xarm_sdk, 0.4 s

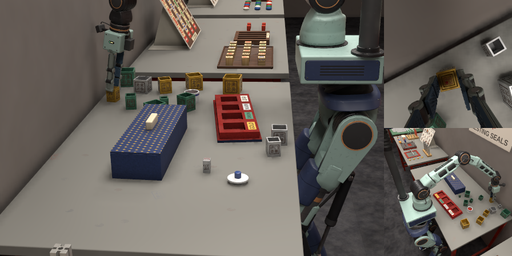R 696 -103 61, 20 -4 -98, -23 -97 -1, 33. Base. Camera 212 1762 614, 11 -93 -35, -99 -11 -3
arm.set_servo_cartesian([695.9, -103.4, 61.3, -179.5, -11.5, -13.6])
arm.set_gripper_position(204)
base.move(0.0, 0.0, 0.0)

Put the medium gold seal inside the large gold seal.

arm.set_servo_cartesian([667.3, -121.3, 114.4, -179.5, -11.5, -7.6])
arm.set_gripper_position(0)
base.move(0.0, 0.1, 0.0)
